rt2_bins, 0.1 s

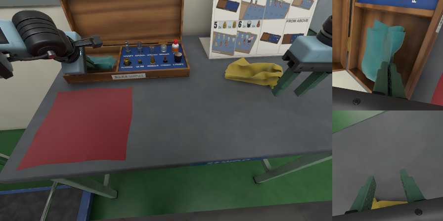R 453 -322 111, 0 -1 -100, 9 100 -1, 45. L 684 238 53, 64 1 -77, -77 -1 -64, 3. Base. Head -4 53. Camera 231 -5 354, 60 -4 -80, -7 -100 0

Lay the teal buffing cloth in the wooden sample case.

0 128 128 128 128 128 128 150 128 128 128 128 128 128 209 128 128 128 128 128
